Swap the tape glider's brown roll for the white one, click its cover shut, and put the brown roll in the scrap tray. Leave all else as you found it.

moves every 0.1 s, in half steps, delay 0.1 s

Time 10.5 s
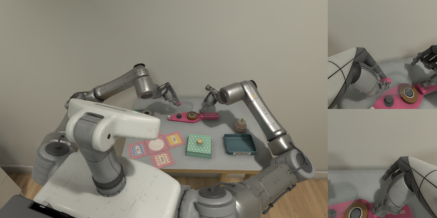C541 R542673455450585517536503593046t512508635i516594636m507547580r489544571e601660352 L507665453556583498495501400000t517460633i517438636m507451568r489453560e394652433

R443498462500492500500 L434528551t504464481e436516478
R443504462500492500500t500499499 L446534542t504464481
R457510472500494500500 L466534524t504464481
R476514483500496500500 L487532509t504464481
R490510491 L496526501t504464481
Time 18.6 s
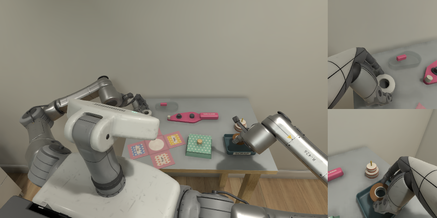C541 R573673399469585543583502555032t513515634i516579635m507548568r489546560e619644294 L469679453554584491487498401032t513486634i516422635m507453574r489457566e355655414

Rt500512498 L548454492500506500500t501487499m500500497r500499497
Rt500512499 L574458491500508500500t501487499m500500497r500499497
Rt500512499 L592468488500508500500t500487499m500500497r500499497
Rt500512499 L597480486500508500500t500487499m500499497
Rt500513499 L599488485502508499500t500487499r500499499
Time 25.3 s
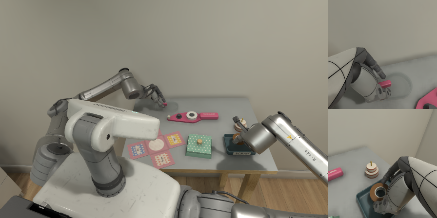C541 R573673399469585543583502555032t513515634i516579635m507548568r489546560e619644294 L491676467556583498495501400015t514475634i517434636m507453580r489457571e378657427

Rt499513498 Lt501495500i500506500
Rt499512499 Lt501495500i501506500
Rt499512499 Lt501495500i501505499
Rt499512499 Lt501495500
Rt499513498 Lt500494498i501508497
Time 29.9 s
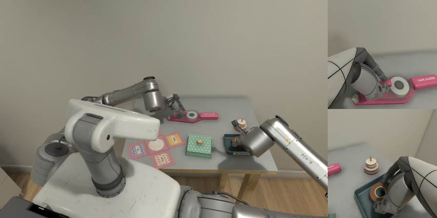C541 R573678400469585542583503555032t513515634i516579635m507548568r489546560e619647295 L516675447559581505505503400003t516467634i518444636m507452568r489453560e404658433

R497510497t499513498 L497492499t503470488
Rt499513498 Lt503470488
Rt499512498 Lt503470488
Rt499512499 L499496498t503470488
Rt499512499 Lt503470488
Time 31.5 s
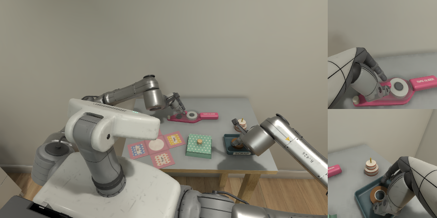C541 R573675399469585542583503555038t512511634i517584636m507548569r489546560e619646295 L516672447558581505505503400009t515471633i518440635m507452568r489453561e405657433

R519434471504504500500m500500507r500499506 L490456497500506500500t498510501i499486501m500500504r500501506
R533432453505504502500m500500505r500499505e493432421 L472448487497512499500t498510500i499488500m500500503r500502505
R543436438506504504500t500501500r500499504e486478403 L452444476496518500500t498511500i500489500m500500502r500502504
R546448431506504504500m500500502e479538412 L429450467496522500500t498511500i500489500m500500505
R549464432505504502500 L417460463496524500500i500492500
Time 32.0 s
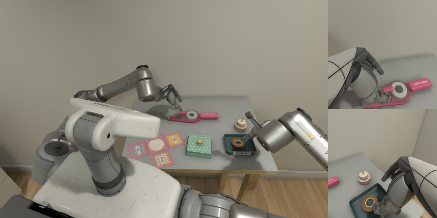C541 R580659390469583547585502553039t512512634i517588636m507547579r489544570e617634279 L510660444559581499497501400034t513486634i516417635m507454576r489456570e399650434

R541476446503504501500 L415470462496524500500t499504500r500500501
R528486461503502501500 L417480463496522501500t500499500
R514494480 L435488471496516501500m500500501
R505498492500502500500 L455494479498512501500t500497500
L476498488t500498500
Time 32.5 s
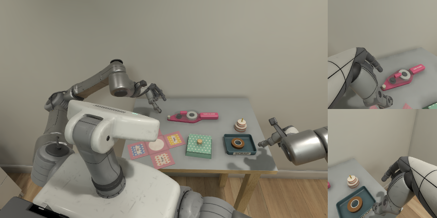C541 R589653378468580550586502551039t512513634i517588636m507547580r489544571e612648266 L490653435557581486478499402045t512492634i516410635m507453580r489456571e377647429

Lt500498500
hold
hold
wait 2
R496498500
hold
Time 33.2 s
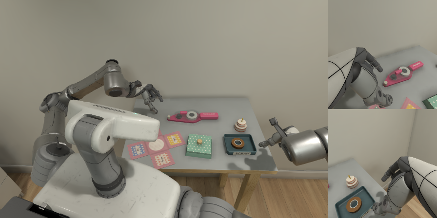C541 R590653378469581550586502550039t512513634i517588636m507547580r489544571e612648266 L487653433556581484475498403042t512490634i516409635m507453580r489456571e373647427

hold
hold
hold
hold
hold
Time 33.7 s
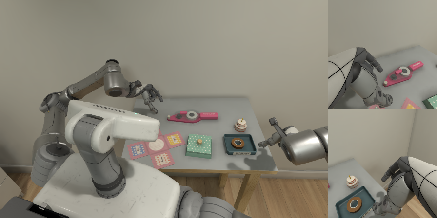C541 R589653378469581550586502550039t512513634i517588636m507547580r489544571e613648266 L487653433556581484475498403042t512490634i516409635m507453580r489456571e373647427

hold
hold
hold
hold
hold
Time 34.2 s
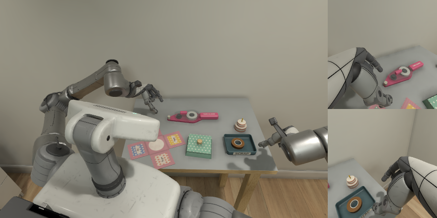C541 R589653378469581550586502550039t512513634i517588636m507547580r489544571e613648266 L487653433556581484475498403042t512490634i516409635m507453580r489456571e373647427

done
